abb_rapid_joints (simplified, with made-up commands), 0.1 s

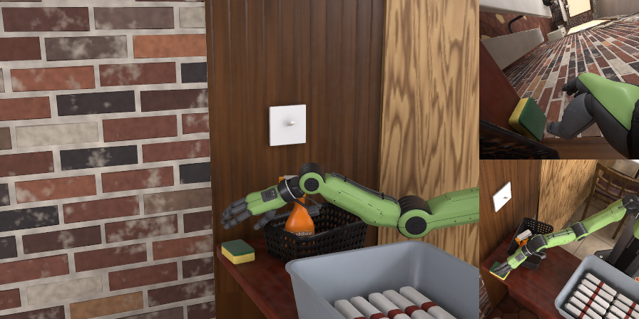R joints 66 28 50 -60 -33, 735 -532 103, 15 -61 -77, 99 4 16, 78, tips 19 26 125, 22 118 119, 4 120 123, -13 117 118. Torso joints 619. Camera 1219 773 600, -32 -92 -22, -94 34 -2
MoveAbsJ [66.3,28.3,49.6,-60.4,-32.9], v10, fine, tool0;
g_MoveTo 78.0;
Set_thumb [18.7,25.9,124.8];
Set_index [22.0,117.5,118.9];
Set_middle [3.8,120.1,123.0];
Set_ring [-13.3,117.5,117.6];
Set_torso [618.8];

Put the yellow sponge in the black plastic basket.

MoveAbsJ [67.3,28.3,49.4,-61.1,-33.3], v200, fine, tool0;
Set_thumb [18.5,25.4,124.7];
Set_index [22.0,117.6,119.1];
Set_middle [3.8,119.8,123.1];
Set_ring [-13.3,117.7,117.5];
Set_torso [594.2];
